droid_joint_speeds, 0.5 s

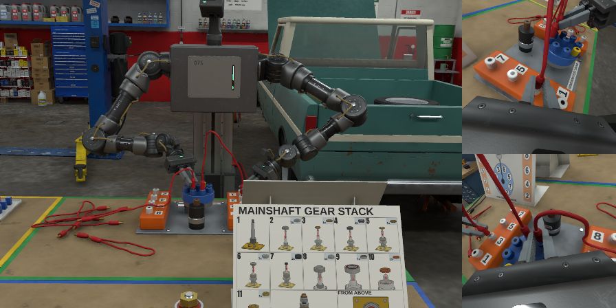R joints 19 38 -78 130 31 -53 -158, 420 -80 142, 71 48 -51, 56 -83 0, 15. L joints 61 51 -119 119 10 -11 -130, 390 113 108, 29 -80 -52, -94 -34 1, 15. Torso joints 922. Base. Camera 2073 -21 697, -96 5 -26, 4 100 2

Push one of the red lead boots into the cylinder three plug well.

[-0.01, -0.01, 0.00, -0.04, 0.01, 0.02, -0.01, 1.00, -0.01, -0.02, 0.00, -0.05, -0.01, 0.03, 0.00, 1.00, 0.000, 0.000, 0.000, 0.000]
